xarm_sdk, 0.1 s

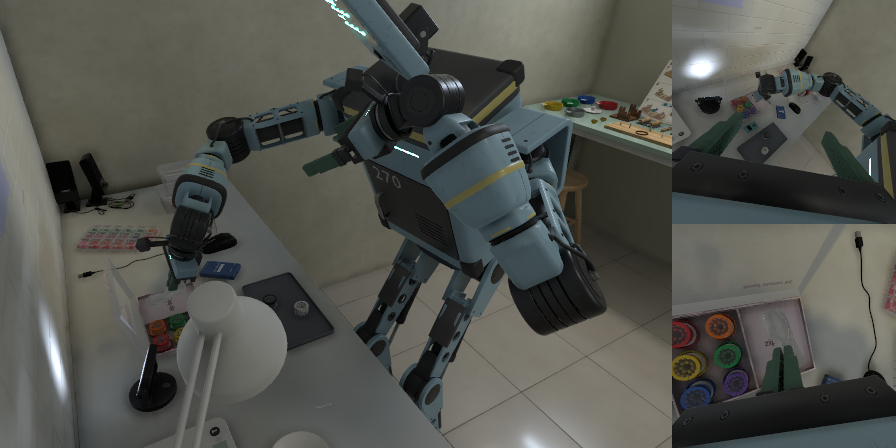R 602 -260 71, 20 -37 -91, -15 -92 35, 3. L 400 93 480, 26 -81 -52, -86 -44 25, 110. Base. Camera 845 686 763, -53 -68 -50, -79 61 1
right.set_servo_cartesian([601.7, -260.3, 71.4, 158.9, -13.9, -3.8])
right.set_gripper_position(19)
left.set_servo_cartesian([400.1, 93.0, 479.8, 154.6, -54.6, -41.8])
left.set_gripper_position(850)
base.move(0.0, 0.0, 0.0)

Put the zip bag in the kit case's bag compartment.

right.set_servo_cartesian([601.7, -260.2, 71.4, 159.0, -14.0, -3.8])
right.set_gripper_position(44)
left.set_servo_cartesian([400.3, 93.3, 479.7, 154.5, -54.6, -41.8])
base.move(-0.1, 0.2, 0.0)
